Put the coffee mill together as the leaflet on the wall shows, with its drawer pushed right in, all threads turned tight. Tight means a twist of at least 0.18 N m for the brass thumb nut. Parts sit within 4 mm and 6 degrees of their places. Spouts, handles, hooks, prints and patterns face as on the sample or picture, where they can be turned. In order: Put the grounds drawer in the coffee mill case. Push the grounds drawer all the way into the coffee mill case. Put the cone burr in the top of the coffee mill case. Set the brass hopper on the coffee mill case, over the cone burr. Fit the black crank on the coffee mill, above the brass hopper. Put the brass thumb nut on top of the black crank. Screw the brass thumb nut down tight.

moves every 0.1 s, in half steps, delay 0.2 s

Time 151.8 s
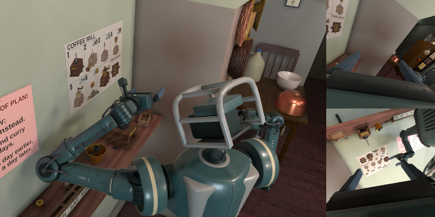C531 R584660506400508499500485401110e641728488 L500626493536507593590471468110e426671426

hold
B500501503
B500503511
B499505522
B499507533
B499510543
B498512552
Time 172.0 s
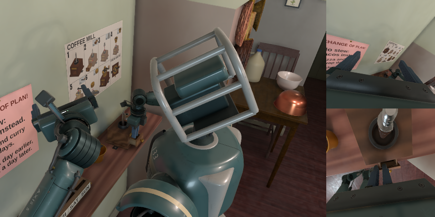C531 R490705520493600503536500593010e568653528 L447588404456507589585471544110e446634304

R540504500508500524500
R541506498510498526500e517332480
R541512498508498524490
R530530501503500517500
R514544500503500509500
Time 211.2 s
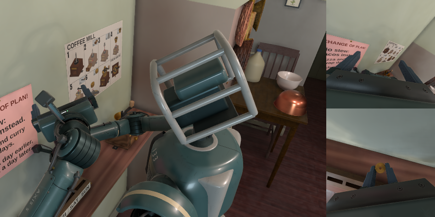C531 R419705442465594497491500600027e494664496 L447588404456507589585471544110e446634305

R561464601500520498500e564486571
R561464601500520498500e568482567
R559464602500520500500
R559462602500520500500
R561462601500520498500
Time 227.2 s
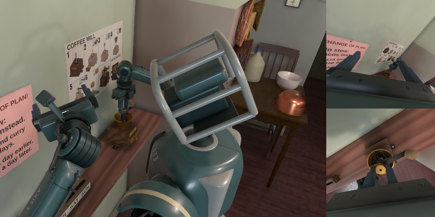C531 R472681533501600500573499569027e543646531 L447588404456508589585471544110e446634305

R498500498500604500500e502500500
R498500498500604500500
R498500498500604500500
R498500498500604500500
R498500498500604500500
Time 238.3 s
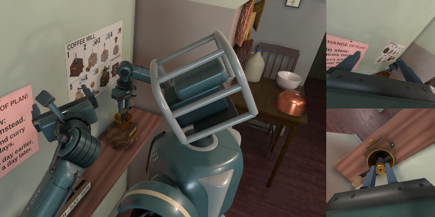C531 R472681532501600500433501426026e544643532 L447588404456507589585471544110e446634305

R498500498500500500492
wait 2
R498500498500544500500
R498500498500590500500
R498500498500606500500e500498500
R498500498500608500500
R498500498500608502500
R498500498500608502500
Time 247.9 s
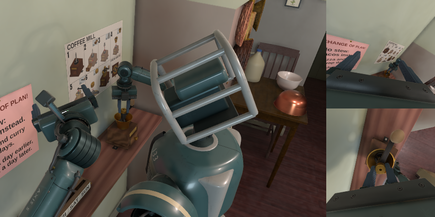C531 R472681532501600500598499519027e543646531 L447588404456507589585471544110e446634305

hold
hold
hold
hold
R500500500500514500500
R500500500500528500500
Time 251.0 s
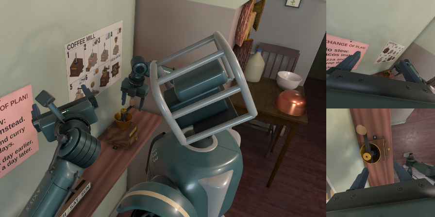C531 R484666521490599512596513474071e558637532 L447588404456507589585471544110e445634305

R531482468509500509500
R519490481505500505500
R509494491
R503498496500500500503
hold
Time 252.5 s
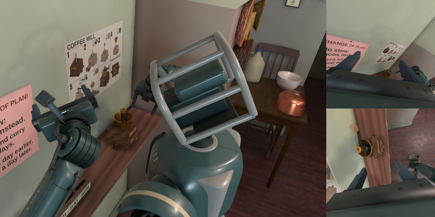C531 R495660509480595522594526477081e569633531 L447588404456507589585471544110e445634305

done
